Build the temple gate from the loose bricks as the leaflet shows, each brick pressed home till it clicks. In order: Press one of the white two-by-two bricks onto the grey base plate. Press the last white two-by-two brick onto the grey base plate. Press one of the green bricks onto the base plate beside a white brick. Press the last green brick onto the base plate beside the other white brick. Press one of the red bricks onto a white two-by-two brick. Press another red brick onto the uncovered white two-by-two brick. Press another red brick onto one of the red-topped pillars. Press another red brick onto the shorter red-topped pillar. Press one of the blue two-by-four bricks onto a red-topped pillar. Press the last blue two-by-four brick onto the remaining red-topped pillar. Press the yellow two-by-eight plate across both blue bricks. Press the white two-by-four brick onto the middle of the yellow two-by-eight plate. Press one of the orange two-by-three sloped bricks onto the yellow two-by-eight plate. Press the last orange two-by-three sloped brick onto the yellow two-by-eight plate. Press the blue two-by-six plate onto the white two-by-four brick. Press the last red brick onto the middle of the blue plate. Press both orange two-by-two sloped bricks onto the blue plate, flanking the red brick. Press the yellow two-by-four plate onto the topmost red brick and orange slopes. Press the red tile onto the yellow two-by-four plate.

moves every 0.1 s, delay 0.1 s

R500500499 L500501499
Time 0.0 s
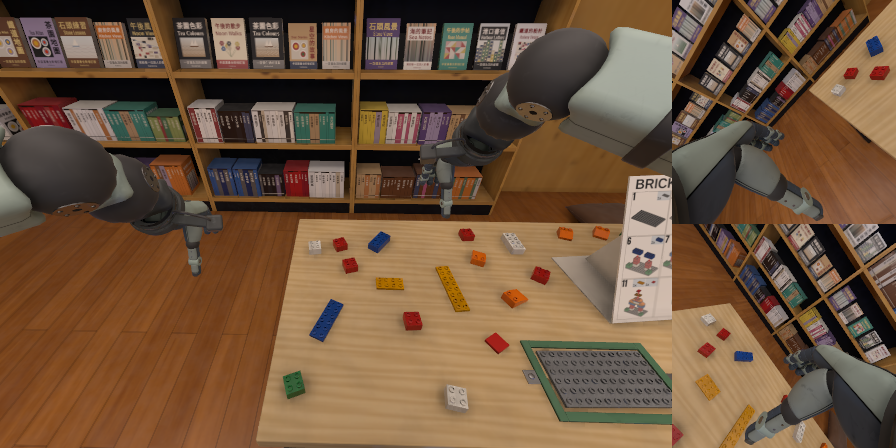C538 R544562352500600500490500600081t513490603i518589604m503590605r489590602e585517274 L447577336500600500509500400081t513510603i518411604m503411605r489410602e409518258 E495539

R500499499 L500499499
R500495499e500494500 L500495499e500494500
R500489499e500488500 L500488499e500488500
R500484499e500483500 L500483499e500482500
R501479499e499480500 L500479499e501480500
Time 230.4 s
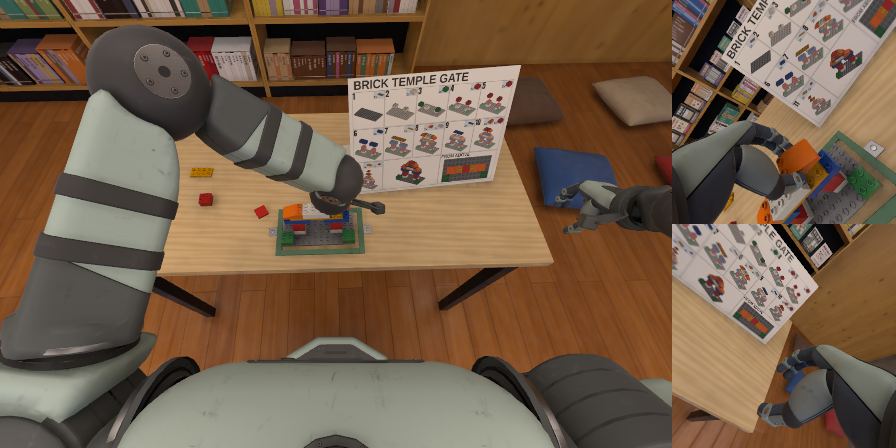C562 R611614319500600500517500599044t513511604i520567605m505568605r492534555e628573235 L503635340500600501503501400026t512481604i521443605m505442605r491464547e462536306 E500562

hold
hold
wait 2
L499507499499499499500t504472490i497515496m499514495
L499514498498498498500t504471489i497515495
L499516498m499514494
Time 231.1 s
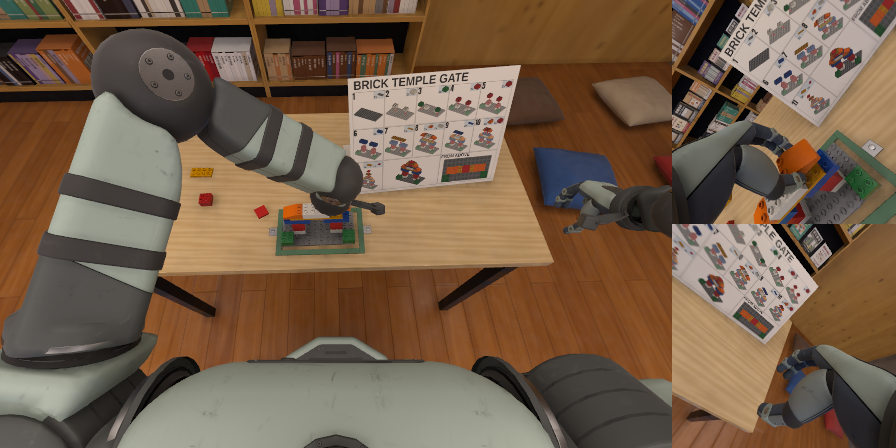C562 R611614319500600500517500599044t513511604i520567605m505568605r492534555e628573235 L503636340501600499504499400026t513481604i520443605m505442605r491464547e461537306 E500562

L498515499
L497510499
L497506499
L497503499
L498503499
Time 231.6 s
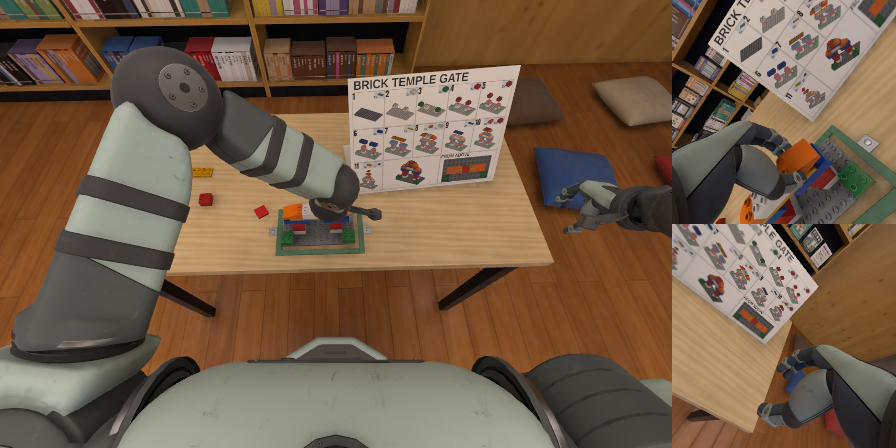C562 R611614319500600500517500599044t513511604i520567605m505568605r492534555e628573235 L502642340502600499504499400026t514481604i519442605m505443605r491464547e462541308 E500562

L498502498
L498502497t501471489m500513495
L498502499
L499502502499500500500
L499502500
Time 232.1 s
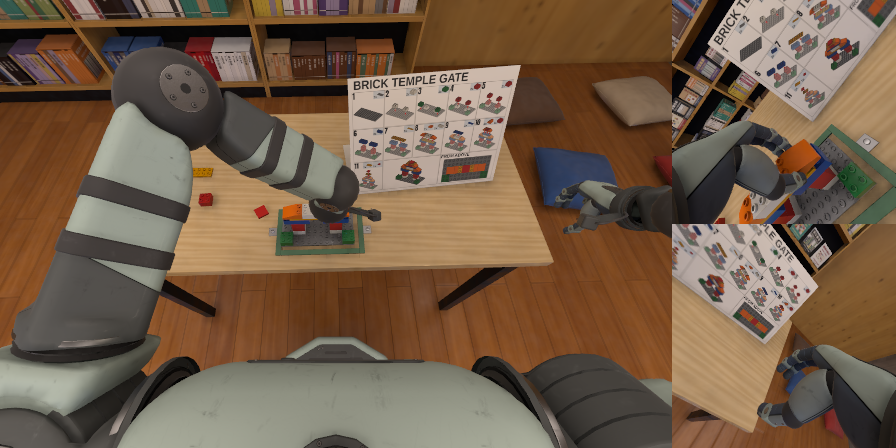C562 R611614319499600500517500599044t513511604i520567605m505568605r492534555e628573235 L502642340502600499504499400026t513481604i519443605m505443605r491464547e462541308 E500562

L498502497
L498502498
L498502502
L498502501
L499502498
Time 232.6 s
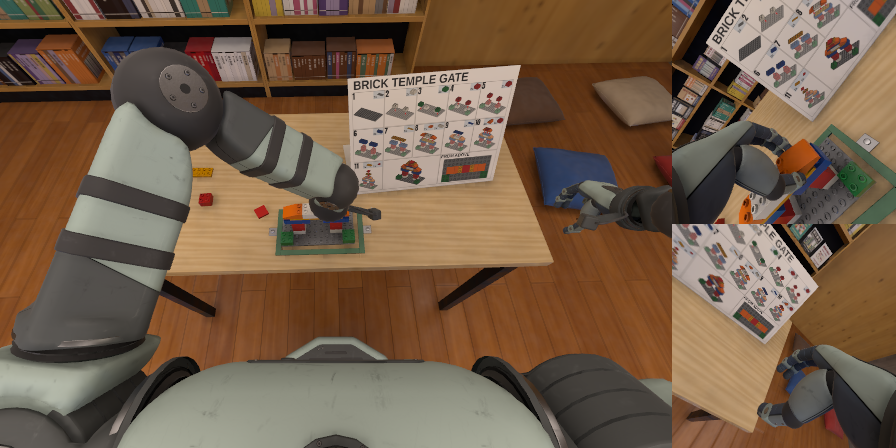C562 R611614319500600500517500599044t513511604i520567605m505568605r492534555e628573235 L502642340502600498504498400026t513481604i519443605m505443605r491464547e462541308 E500562

L499503498
L499504498
L499505499
L499507499
L499508499
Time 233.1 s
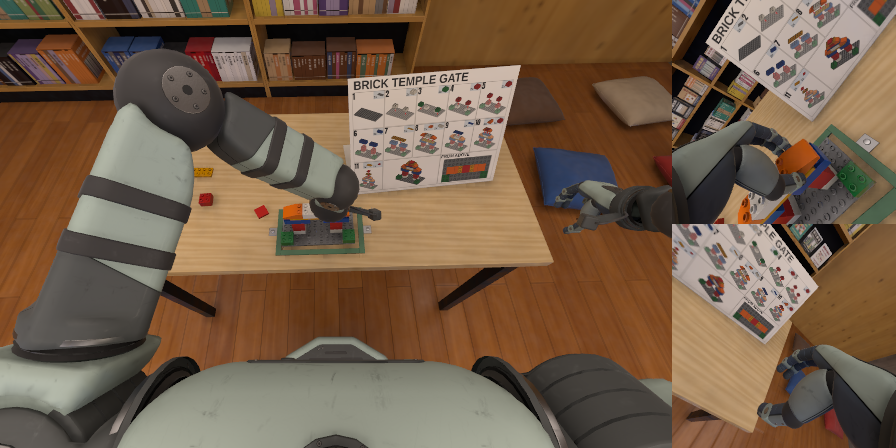C561 R611614319500600500517500599044t513511604i520567605m505568605r492534555e628573235 L502643340502600498504498400026t512481604i519443605m505443605r491464547e462542308 E500562

L499508499
L499508498
L499509498
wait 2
L498506498
L498504498
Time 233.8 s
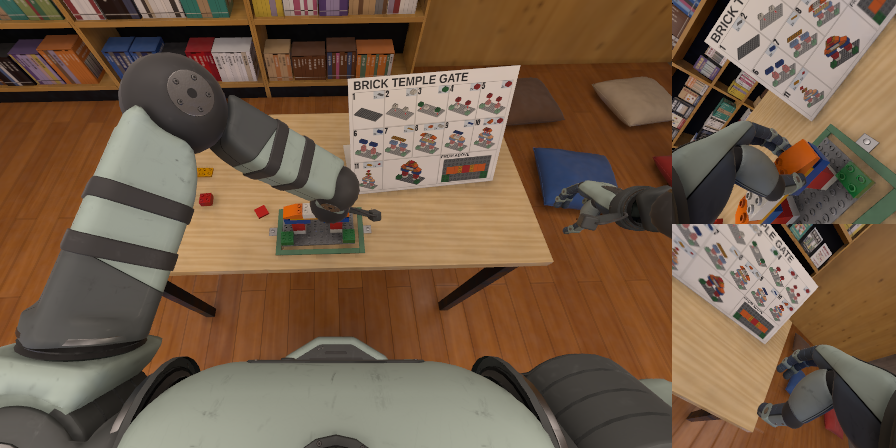C561 R611614319500600500517500599044t513511604i520567605m505568605r492534555e628573235 L502644341502600499505499400026t512481604i519443605m505443604r491464547e462543309 E500562

hold
hold
L499503498t502477493i499511497m500510496
Lt501492499i500504499m500504499
L499502498t500501500i500499500m499500500
Lm500499500
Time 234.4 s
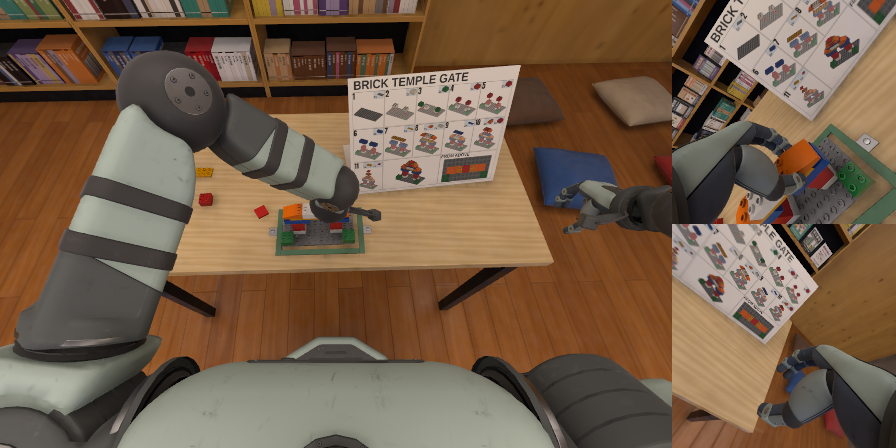C562 R611614319500600500517500599044t513511604i520567605m505568605r492534555e628573235 L502643340502600498505498400027t512482604i520443605m505442605r491464547e462542308 E500562

L499501498
L499499499t500501500i500499500m500499500
L499489499t500503500i500497500m500498500
L497478500t500506500i500493500m500493500r500501502
L486470501500498500500t500506500i500492500m500492500r500501504e481478494
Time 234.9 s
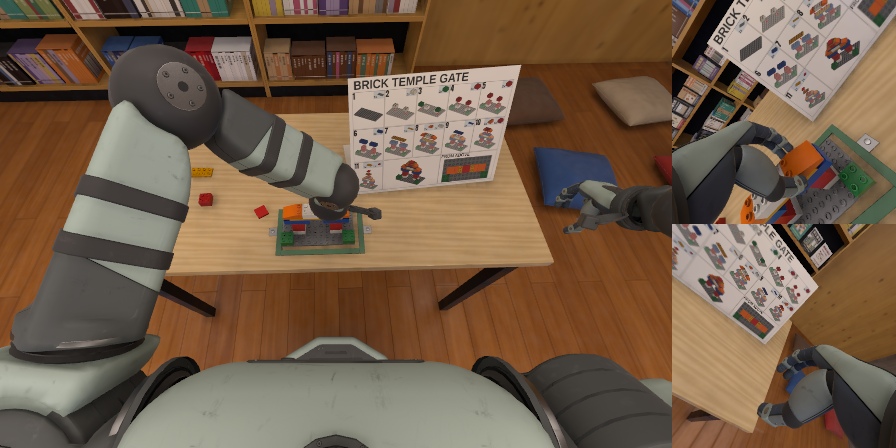C562 R611614319500600500517500599044t513511604i520567605m505568605r492534555e628573235 L502640340501600498504498400033t512485604i520439605m505440605r491464547e462541307 E500562

L473469503500495500500t500504500r500500505
L460482506500491500500t500501500r501501505
L451497507500489500500r501501504
L447507507500487500500r500501503
L447510507501486500500r500501502
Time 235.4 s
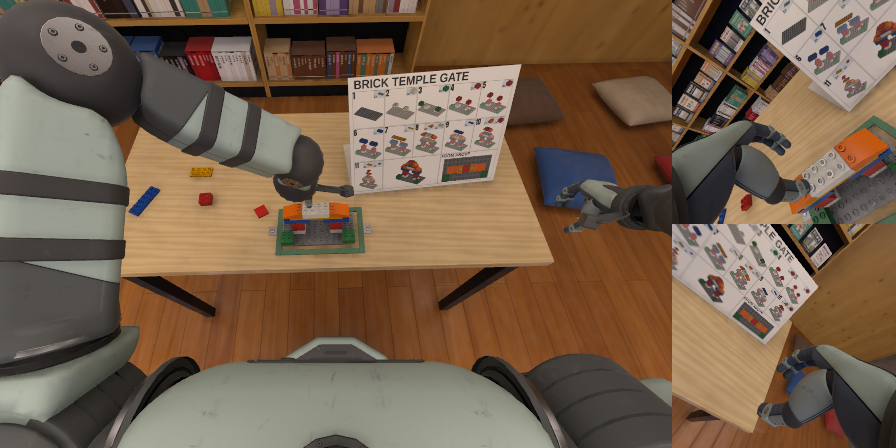C562 R611614319500600500517500599044t513511604i520567605m505568605r492534555e628573235 L483630343502600498518498402044t512489604i520433605m505432605r492466553e448531305 E500562

L447511507501486500500
L447511507500486500500r500500501e468508500
L447511508500486500500e468508498
L447512508500486501500e471509497
L447512507500487501500
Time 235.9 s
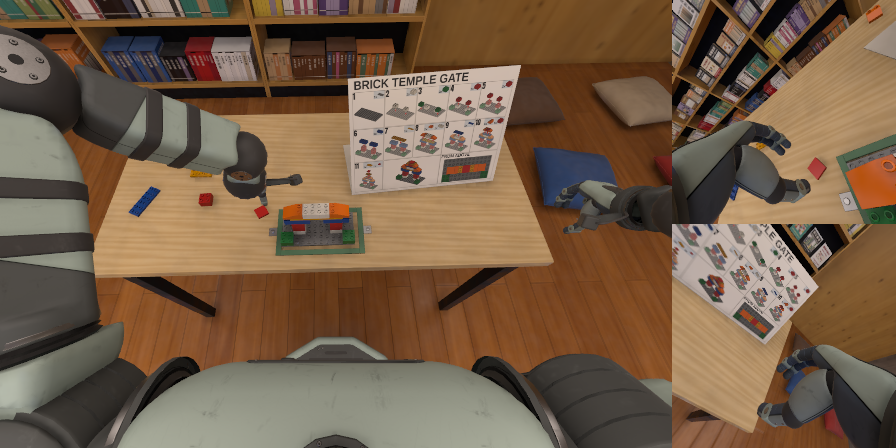C562 R611614319500600500517500599044t513511604i520567605m505568605r492534555e628573235 L455636348502600499543498410044t512489604i520432605m505432605r492466555e432535305 E500562

L447511507500487501500
L447511507500486500500
L448511507501486500500
L448511508501486501500
L448511508500486501500
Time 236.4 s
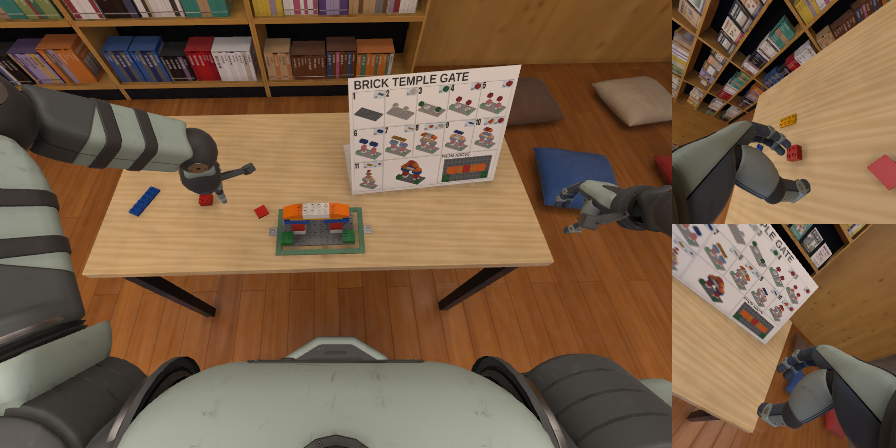C562 R611614319500600500517500599044t513511604i520567605m505568605r492534555e628573235 L427642352501600500565499424044t512489604i520432605m505432605r491466555e418540302 E500562

L447511507500487500500
L447511507500487500500
L447510508500486501500
L448511508500486501500e489519498
L448511508501486500500
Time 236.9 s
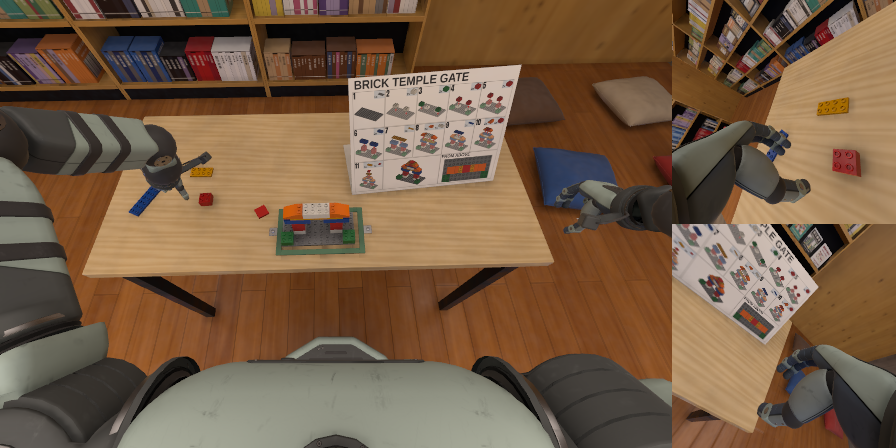C562 R611614319500600500517500599044t513511604i520567605m505568605r492534555e628573235 L401647357501600499581499441044t512489604i520432605m505432605r491466555e410546300 E500562

L447511507501487500500
L450511507500489501500
L454511506500492501500
L466512505
L479511503
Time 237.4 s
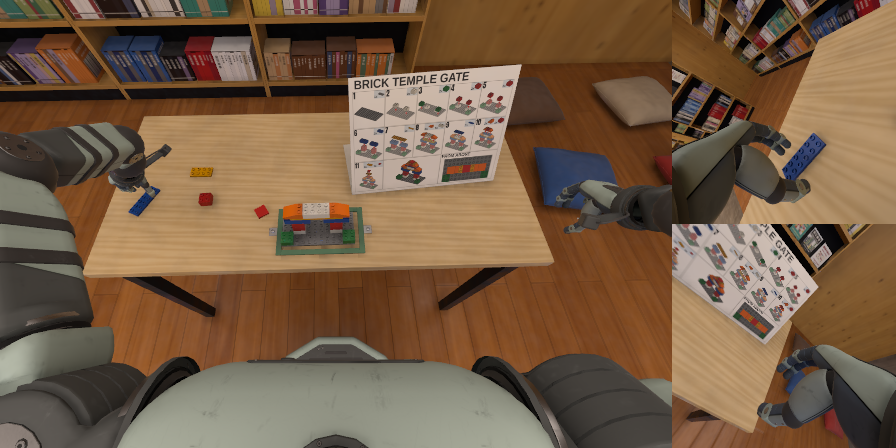C562 R611614319500600500517500599044t513511604i520567605m505568605r492534555e628573235 L372653361500600500592500460044t512489604i520432605m505432605r491466555e408559301 E500562

L491507501
hold
hold
L500501500500499500500
hold
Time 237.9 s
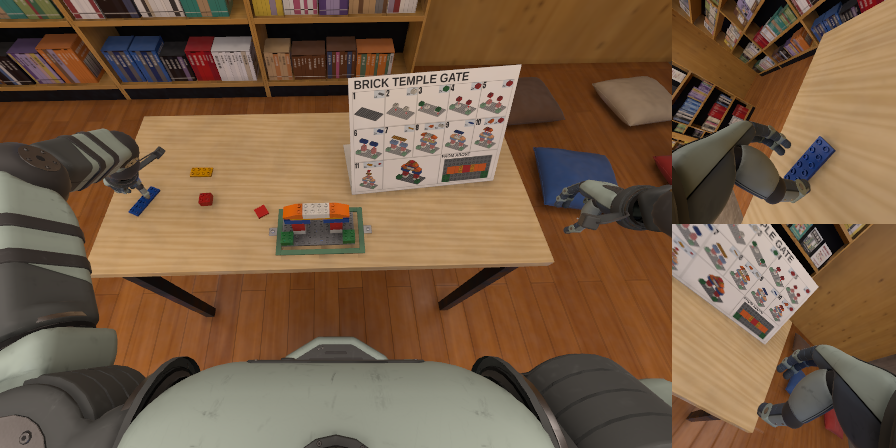C562 R611614319500600500517500599044t513511604i520567605m505568605r492534555e628573235 L369655362500600500592500460044t512489604i520432605m505432605r491466555e408563301 E500562

hold
L500500499
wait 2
Lt500502501i499497501m500504499
Lt500508501i497490501m499515491
Lt500516500i495484500m499526477
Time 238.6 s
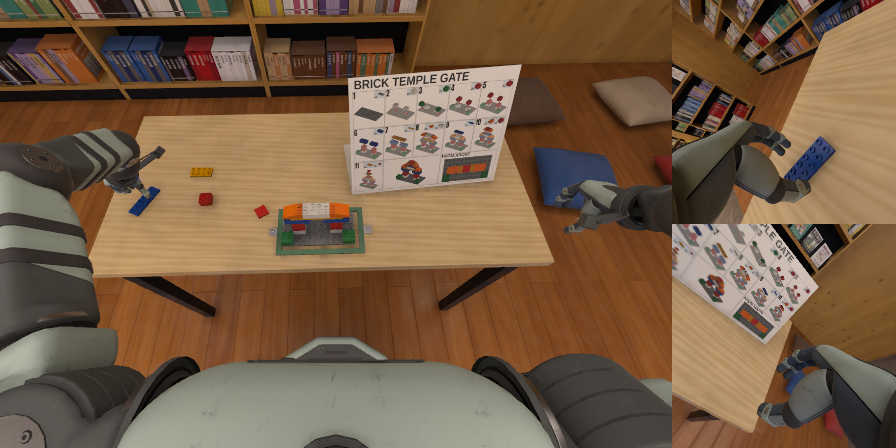C562 R611614319500600500517500599044t513511604i520567605m505568605r492534555e628573235 L369656362500600500592500461045t512490605i519430606m505435604r491466555e408564301 E500562

Lt500518499i495485499m500526465
Lt501514498i496488498m501514469
Lm501506481
hold
Lt500501500m500501496
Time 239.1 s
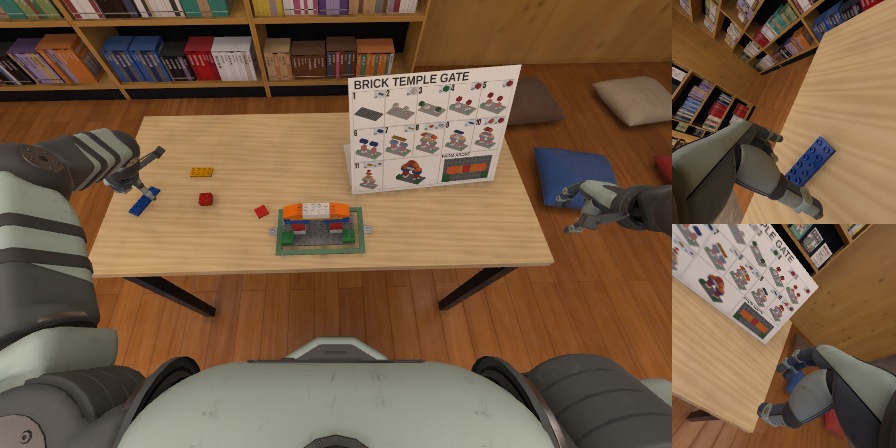C562 R611614319500600500517500599044t513511604i520567605m505568605r492534555e628573235 L369656362500600500592500461060t513510603i513412604m505463565r491466555e408564301 E500562

L500501499t500498501i500502501m500500498
L498505499t500495501i500505501
L497509499t500492501i500509498
L496510499t499491496i499510493
L496510499501500500500t499489491i499510489
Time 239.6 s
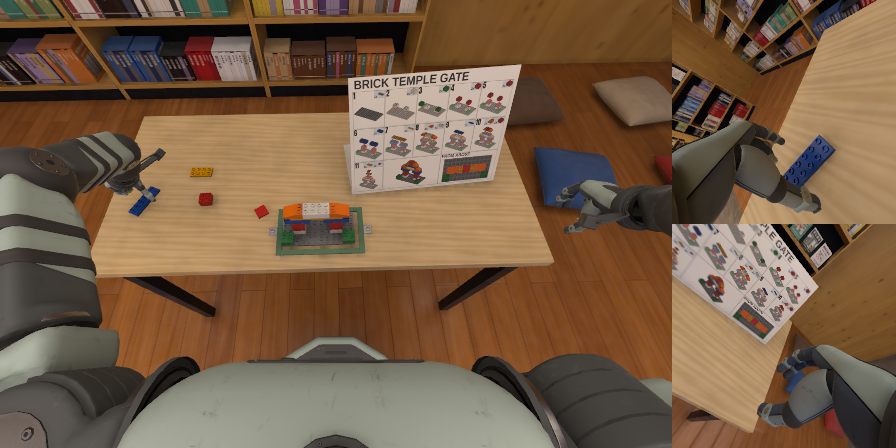C562 R611614319500600500517500599044t513511604i520567605m505568605r492534555e628573235 L368658362500600500592500461050t513504604i513421605m505463563r491466555e408566301 E500562

L498511499t500489487i500509488
L498511500t500490489i500503494
L499511500t500496494i500503497
L499511499t500498498i500500499
L500511499t500497501i501506498m500500499r500500499
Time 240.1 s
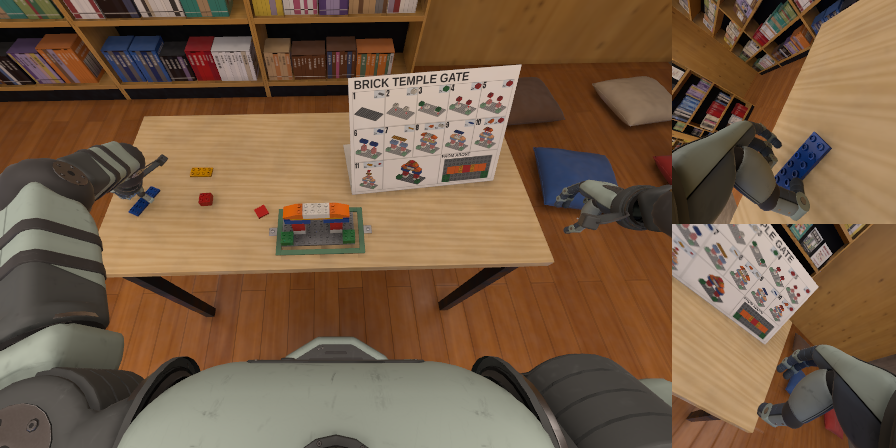C562 R611614319500600500517500599044t513511604i520567605m505568605r492534555e628573235 L367663362500600500592500461030t513490591i513431592m505463563r491466555e409571302 E500562

L500511499t500500499i500500499m500500499r500500501
L500511499t500498499i500502499r500501500
L500511499t500500499i500499500m500500501r500500501
L500507500m500500501
hold
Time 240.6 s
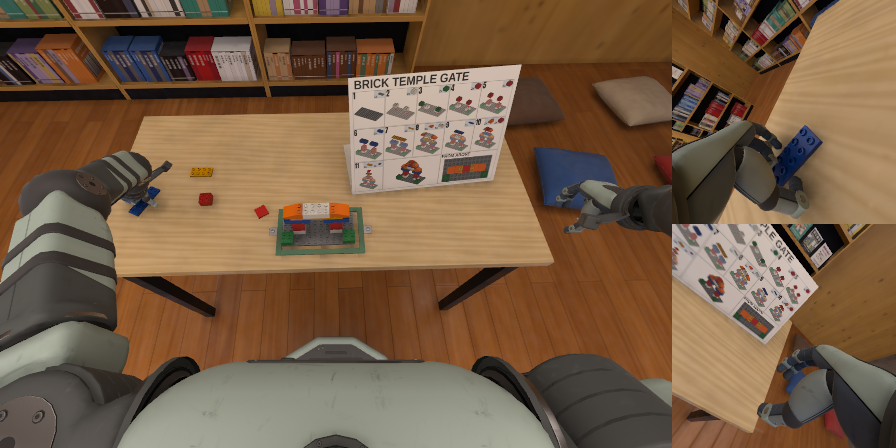C562 R611614319500600500517500599044t513511604i520567605m505568605r492534555e628573235 L367669362500600500592500461027t513488591i513433591m505463562r491466556e411577302 E500562

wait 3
Lt501497500i500503501
Lt501495500i500505501
hold
Li500505500
Lt500498500i501505500
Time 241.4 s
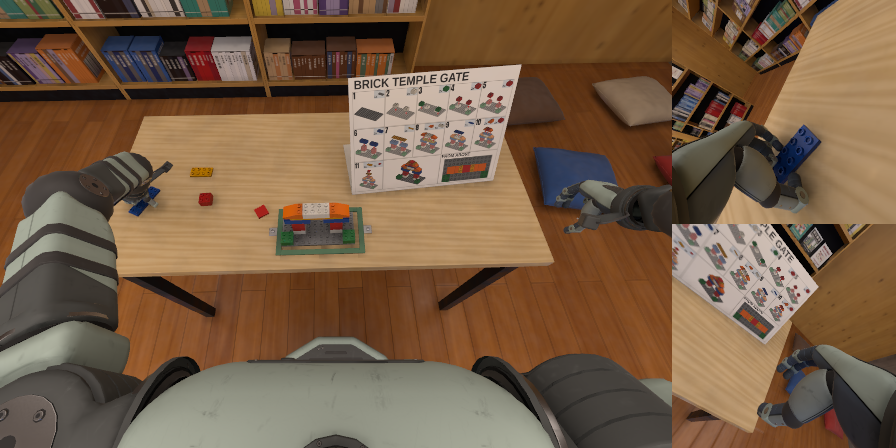C562 R611614319500600500517500599044t513511604i520567605m505568605r492534555e628573235 L367669362500600500592500461021t514484591i513437592m505463563r491466556e411578302 E500562

Li501505500
Lt500498500i501505500
Lt500501500i500501500
Lt500499499i500503498m500500499r500500498
L500502499t500496499i500504498m500500497
Lr500500497
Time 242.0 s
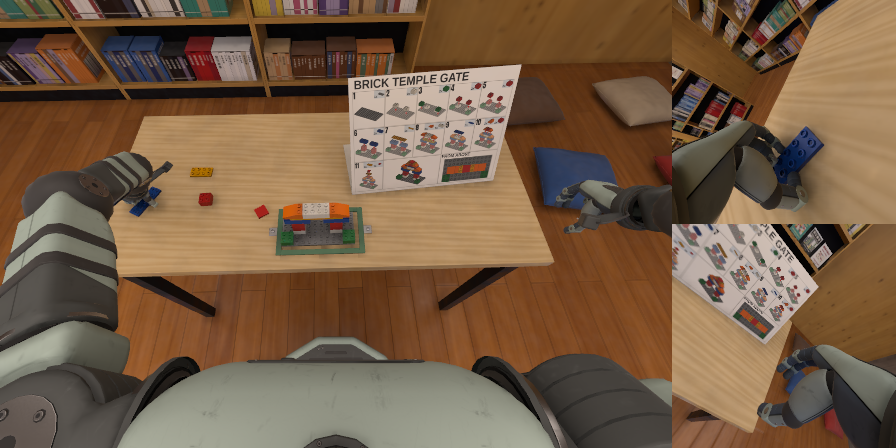C562 R611614319500600500517500599044t513511604i520567605m505568605r492534555e628573235 L367669362500600500592500461018t513484591i514442592m505463563r491466556e411578302 E500562

L500502500t501495499i501505499m500500497
Lm500500497r500500498
L499503499i501506498r500500498
Lm500500497r500500498
L500502499
Lm500500497r500500498
